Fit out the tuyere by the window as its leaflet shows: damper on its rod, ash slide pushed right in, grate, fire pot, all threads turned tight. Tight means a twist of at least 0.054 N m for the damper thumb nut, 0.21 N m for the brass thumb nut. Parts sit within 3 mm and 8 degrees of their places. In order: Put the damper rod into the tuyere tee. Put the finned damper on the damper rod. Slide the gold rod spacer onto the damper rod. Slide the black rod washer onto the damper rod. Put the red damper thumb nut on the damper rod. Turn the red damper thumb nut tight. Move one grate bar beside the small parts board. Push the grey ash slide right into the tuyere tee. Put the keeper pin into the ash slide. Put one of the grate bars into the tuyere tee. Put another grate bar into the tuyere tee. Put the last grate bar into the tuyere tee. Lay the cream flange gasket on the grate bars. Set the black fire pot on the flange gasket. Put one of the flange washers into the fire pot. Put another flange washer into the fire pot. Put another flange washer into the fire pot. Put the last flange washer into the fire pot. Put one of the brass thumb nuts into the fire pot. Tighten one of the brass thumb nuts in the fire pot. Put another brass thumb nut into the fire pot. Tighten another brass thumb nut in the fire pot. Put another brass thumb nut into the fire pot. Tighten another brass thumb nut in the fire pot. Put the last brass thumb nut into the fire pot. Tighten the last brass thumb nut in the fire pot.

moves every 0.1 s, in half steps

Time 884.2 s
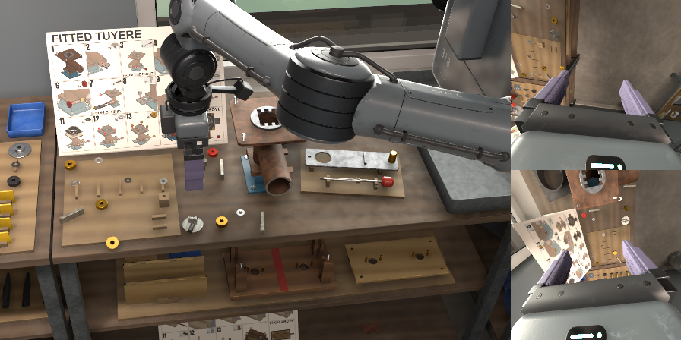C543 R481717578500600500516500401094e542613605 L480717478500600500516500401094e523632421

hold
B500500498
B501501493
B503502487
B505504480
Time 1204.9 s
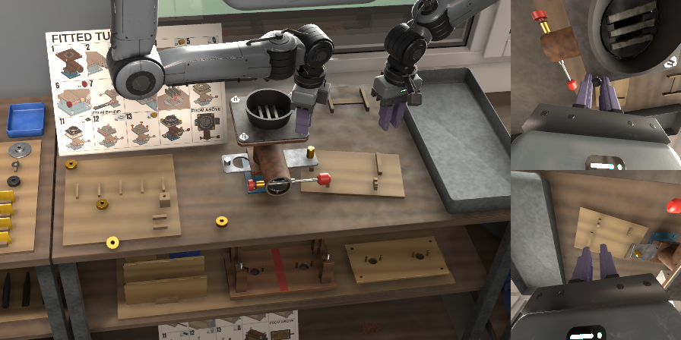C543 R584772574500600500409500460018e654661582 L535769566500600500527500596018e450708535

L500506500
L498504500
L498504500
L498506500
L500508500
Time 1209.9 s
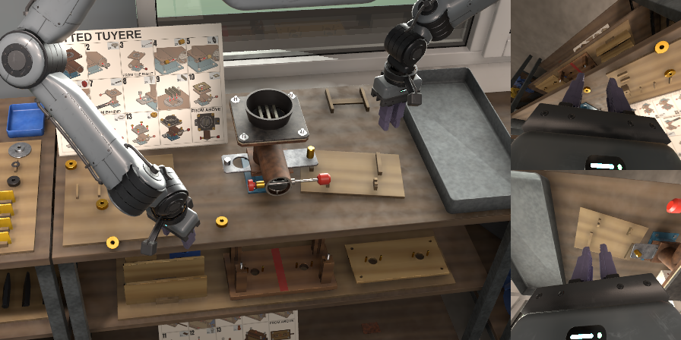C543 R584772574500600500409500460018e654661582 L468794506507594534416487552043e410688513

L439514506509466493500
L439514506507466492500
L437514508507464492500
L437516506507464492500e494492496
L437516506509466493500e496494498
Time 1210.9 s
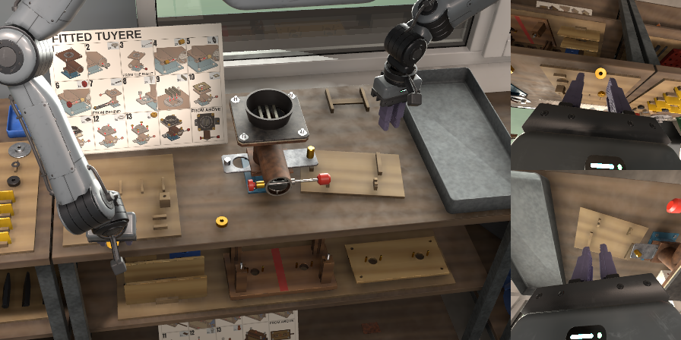C543 R584772574500600500409500459018e653661582 L435804511494588547401499488043e407684508

L485524511
L495514508500498500500
hold
hold
hold
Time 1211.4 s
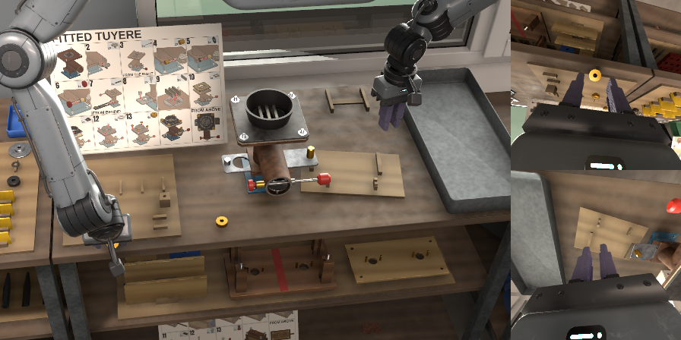C543 R584772574500600500409500459018e653661582 L433807512492588547401500484043e408685508

hold
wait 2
L502504502502498500500
L502508504506496500500
L502516506512494503500
L499522512516492503500
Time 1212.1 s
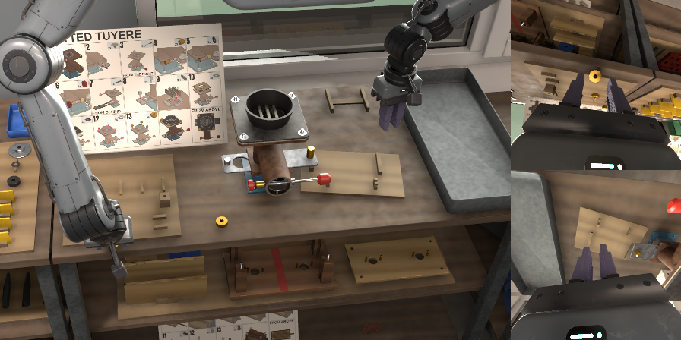C543 R584772574500600500409500460018e653661582 L433809513490585551402500481043e412687506

L499526518512494503500
L495530522
L495526518
L497516512
L500508504
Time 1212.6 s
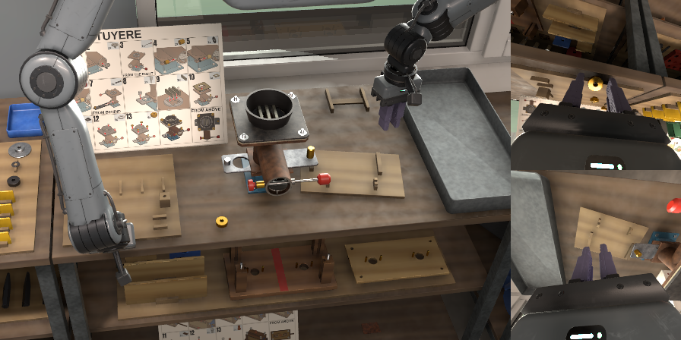C543 R584772574500600500409500459018e653661582 L432815518488582556402500479043e421693505

hold
hold
L498500500500500500460
L500500500500500500460
L500500500500500500460
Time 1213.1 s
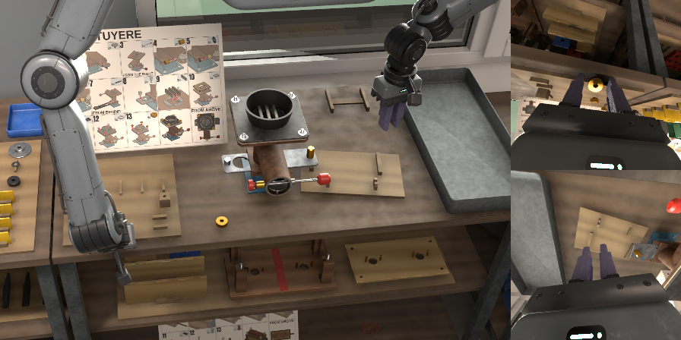C543 R584772574500600500409500459018e653661582 L432816518488582556402500479043e421693505

hold
hold
L500500500500500500467
hold
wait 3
L500484500e479494509
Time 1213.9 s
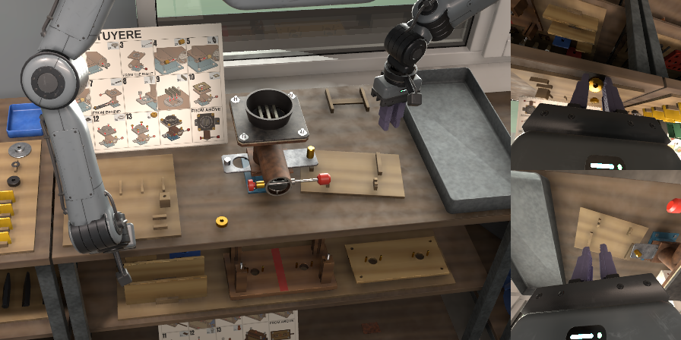C543 R584772574500600500409500460018e653661582 L432816518488582556402500479027e421693505

L502468502e463484512
L509462513498508504500
L521462523494518506500
L528466532491522507500
L530468534491524509500
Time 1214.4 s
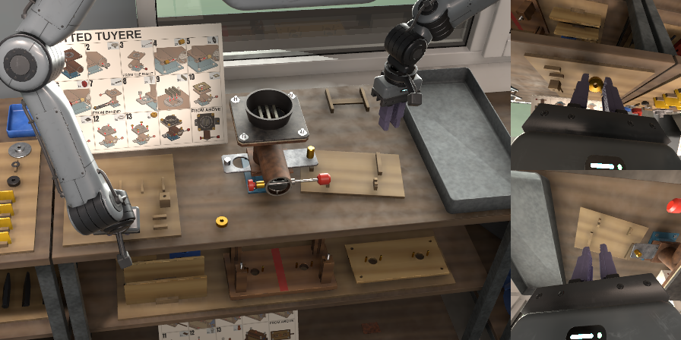C543 R584772574500600500409500459018e654661582 L436806522490584553401495490027e409687511

L536470536489528511500
L535470540489530511500
L537470543489530511500
L539472543489532513500e480492537
L541472545487532513500
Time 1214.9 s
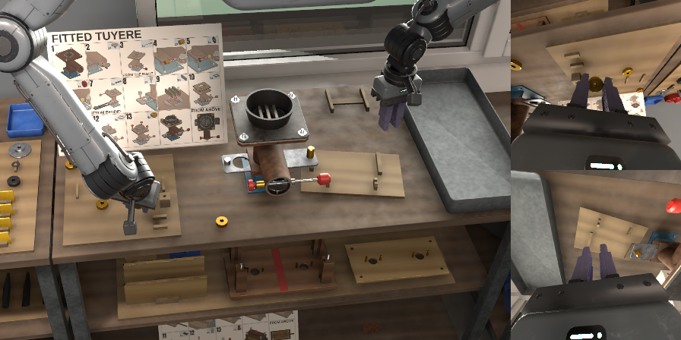C543 R584772574500600500409500459018e654661582 L447798533494589546403483519027e402684520

L539470545487532513500
L539470543487532513500
L539472543487532513500
L539472545489532513500
L537470545489532513500
